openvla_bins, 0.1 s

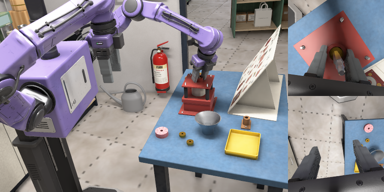R -92 -68 827, 11 86 49, 22 -51 83, 66. L 236 -80 1215, -5 64 76, 91 -29 30, 36. Base. Camera 710, -11 -86 -50

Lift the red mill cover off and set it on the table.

128 128 128 128 128 128 178 127 119 123 128 128 128 1 128 128 128
